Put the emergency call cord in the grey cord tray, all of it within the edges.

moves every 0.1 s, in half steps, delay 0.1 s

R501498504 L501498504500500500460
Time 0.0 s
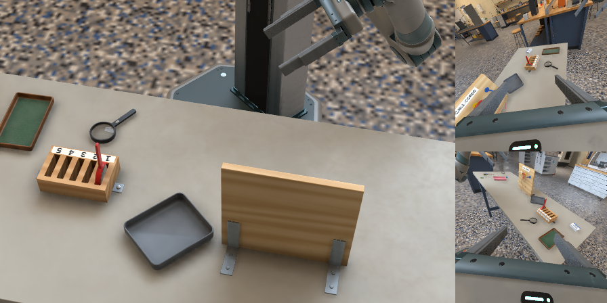C550 R384774610550551430420497441128e366794720 L520763536417550476481516597128e606800589

L502502493500494500460
L503506475502486499464
L504514455504474500500
R499498503 L507518440506466500500
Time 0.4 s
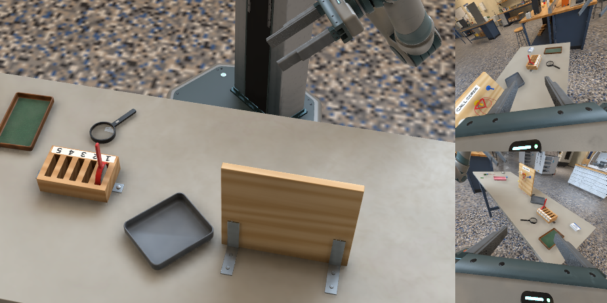C550 R384774610550551430420497441128e366794720 L520764534418550472477515596074e606800589

L510522430508460499500
L510526426508456499500
L511526423508456499500
L511526423508454499500
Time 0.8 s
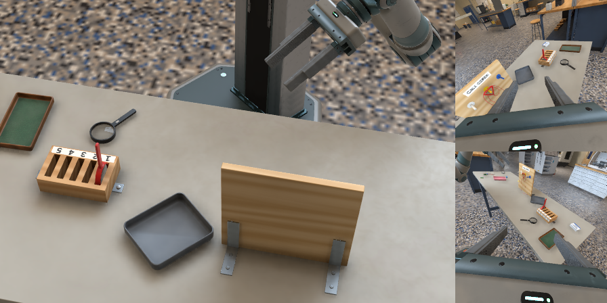C550 R384774610550551430420497441128e366794720 L521768522426552458456511589074e606800589

L511524423508454499500
L511524423508454499500
L514526424508454499500
L514526424508454499500
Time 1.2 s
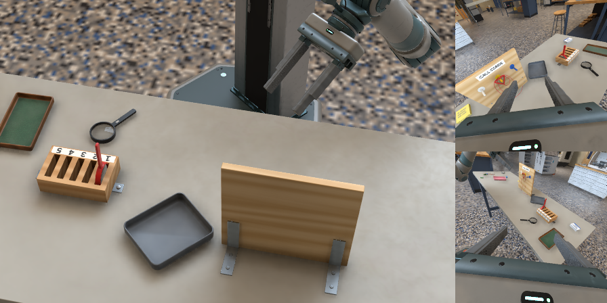C550 R384774610550551430420497441128e366794720 L523773509439555443435506576074e606799586

L514526424508454499500
L515526426508456499500
L515524426507456497500
L515524428507456497500
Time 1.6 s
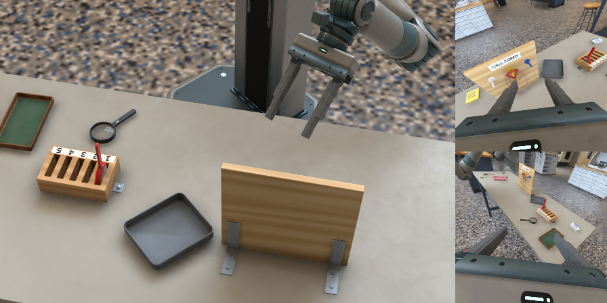C550 R384774610550551430420497441128e366794720 L525778496455559433418503558074e604797581

L516524430508456499500
L515524432506456500500
L512522442506462500500e485466454
L509518451506468498500
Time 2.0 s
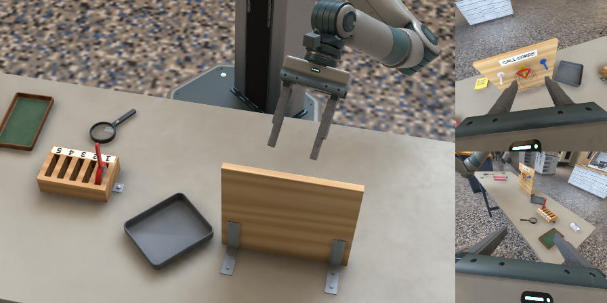C550 R384774610550551430420497441128e366794720 L528782484473562427407501536074e601792574

L508510469504478499500
hold
L503500497
hold
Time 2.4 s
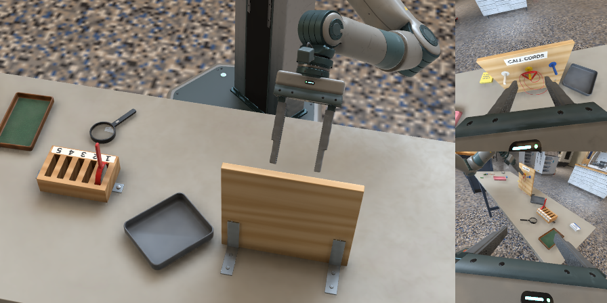C550 R384774610550551430420497441128e366794720 L529784478482564426403501524074e599788568

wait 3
L501496504
L500494506
hold
hold
L501496504
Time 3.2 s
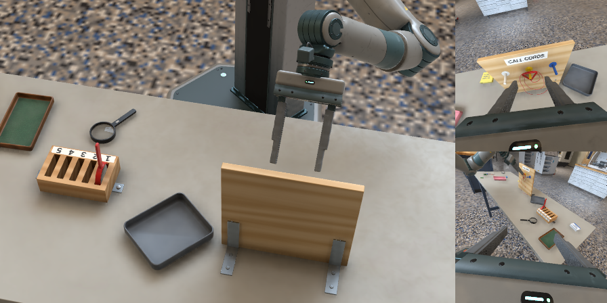C550 R384774610550551430420497441128e366794720 L529784478482564425403502524074e599788568

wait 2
L497504486
L495510470501498502500
L492514458501496502500
L492514458499494503500
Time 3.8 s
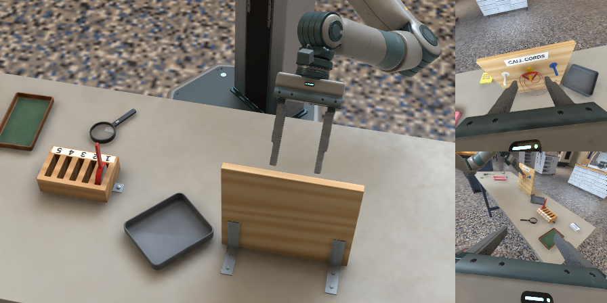C550 R384774610550551430420497441128e366794720 L529785476483564426403501524074e599788568

L493512464
L494510472499496503500
R501498504 L497506480
L497504486
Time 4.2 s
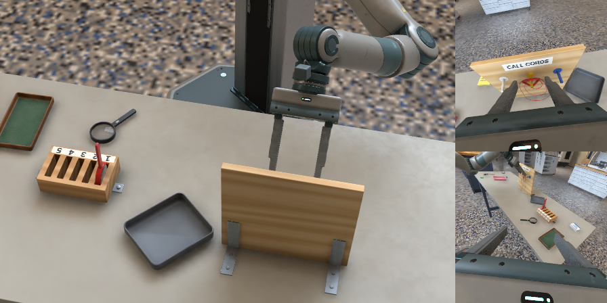C550 R384774610550551430420497441128e366794720 L528788470484564425402500521074e597786565

hold
hold
hold
L501496504500500500470
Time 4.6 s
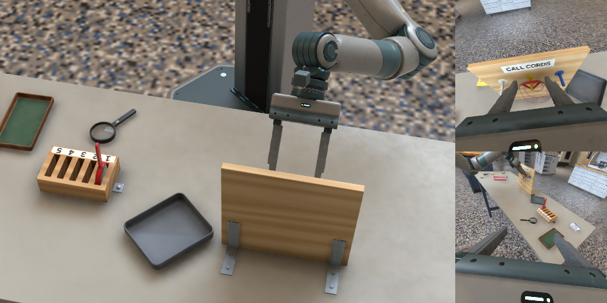C550 R384774610550551430420497441128e366794720 L527789467484564425402500521074e597786564

hold
hold
hold
hold
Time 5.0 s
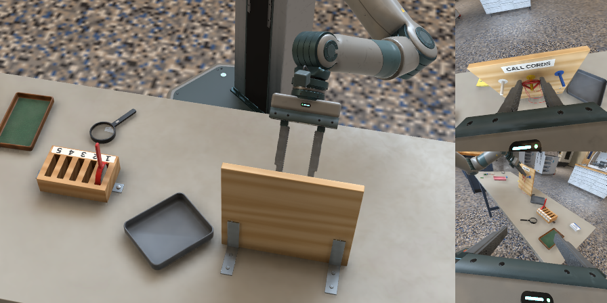C550 R384774610550551430420497441128e366794720 L527788467484564425402500521048e597786564

L499496503500500500495
hold
hold
hold
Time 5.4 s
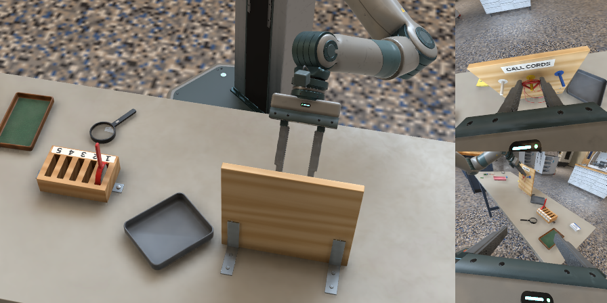C550 R384774610550551430420497441128e366794720 L527788467484564425402500521048e597786564

L501498504
L502498506
L505496524
L509492546
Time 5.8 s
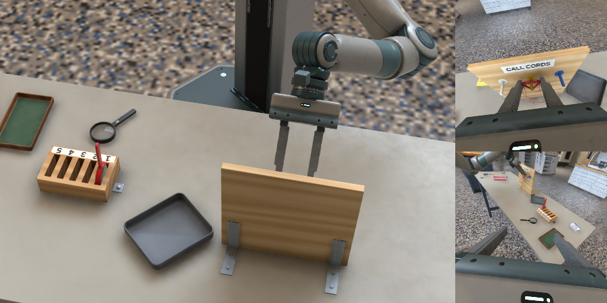C550 R384774610550551430420497441128e366794720 L527789467484564425402500521048e597786564

L514486572500502500500
L515478589504504499500
L493464595506506498500
L464454591509508496500
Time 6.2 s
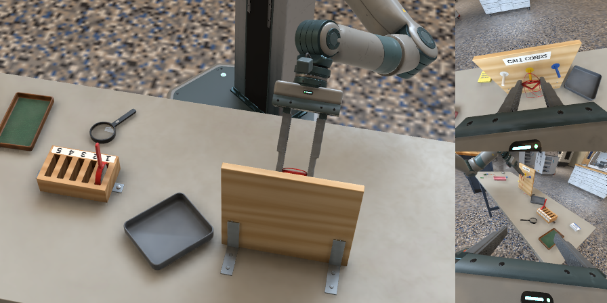C550 R384774610550551430420497441128e366794720 L529787477483564425402500522048e598790569

L423448572509510496500e488426440
L393446551509510496500
L381448535509510496500
L381452526507510497500
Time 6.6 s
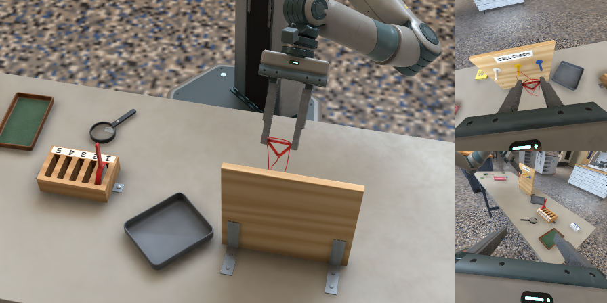C550 R384774610550551430420497441128e366794720 L519780489481568429403500526048e598781562

L403458522506508500500
L434468517504506500500
L457478512e493400475
L467484508503504501500e491426482
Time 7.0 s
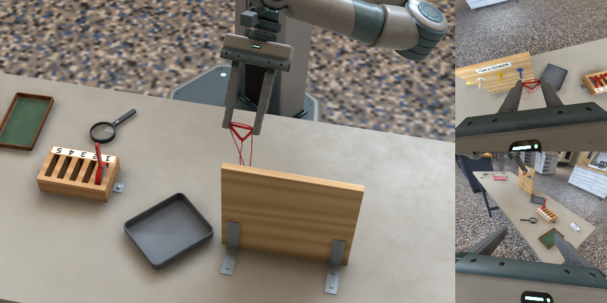C550 R384774610550551430420497441128e366794720 L502773492480571432405501530048e594756549

L472488506e485450484
L475488507503502501500e476492483
L475486507e462530480
L473486508502502499500e448556477
